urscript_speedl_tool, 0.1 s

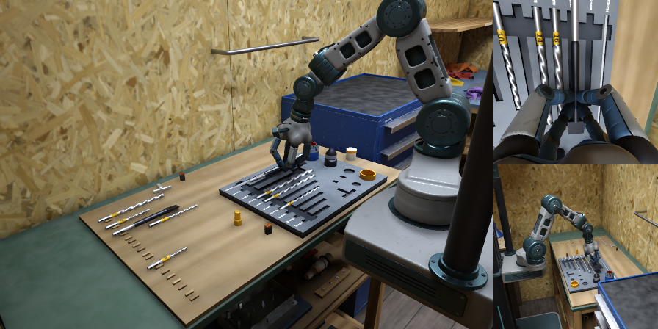R 111 485 1052, -22 97 12, 4 -11 99, 12, tips 0 -15 155, 15 0 155, 0 15 155, -15 0 156. Base. Camera 567, -1 42 91, 100 3 0

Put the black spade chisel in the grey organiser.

speedl(in_tool([-0.006, 0.007, 0.020, 0.00, 0.00, 0.00]), a=5)
rq_move(255)
set_thumb([0.000, 0.000, 0.000])
set_index([0.000, 0.000, 0.000])
set_middle([0.000, 0.000, 0.000])
set_ring([0.000, 0.000, 0.000])
set_base([0.000, 0.000, 0.00])
